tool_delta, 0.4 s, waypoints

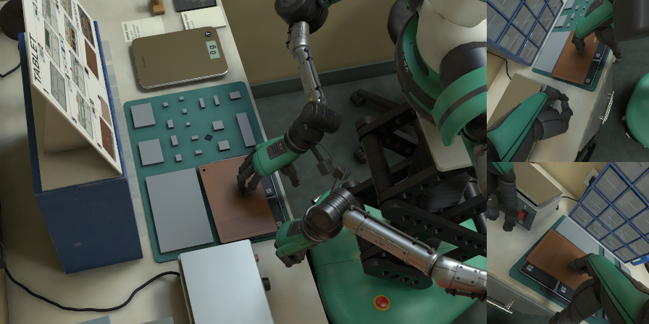R 75 1339 879, 3 100 1, -97 3 -22, 96, tips 15 -8 124, 21 103 125, 4 103 125, -13 103 122, -28 102 104. L 140 1298 691, 31 95 -11, 89 -32 -32, 0, tips 32 -78 94, 29 -110 122, 5 -41 64, -10 -38 59, -22 -37 55. Base. Camera 1370, 1 82 58, 100 -1 0

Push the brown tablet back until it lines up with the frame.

R499502495501500500499t500499500i500500500m499497500r500500500l500500501 L500500500t500500500i500500500m500500500r500501500l501500500 B500500500
